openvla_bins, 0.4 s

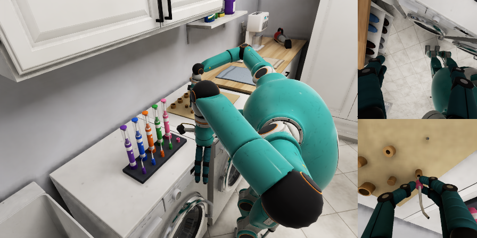R 84 -93 1396, -13 84 52, 20 54 -82, 4, tips 0 -10 145, 12 12 146, -12 11 146. L 84 131 685, 7 83 55, 26 -54 80, 126, tips 0 75 145, 12 -74 147, -12 -74 147. Base. Camera 772, -7 -83 -55

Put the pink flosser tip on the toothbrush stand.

128 126 127 128 128 128 0 128 128 128 128 128 128 128 128 128 128 128 128 128 128 128 255 128 128 128 128 128 128 128 128 128 128 128 128
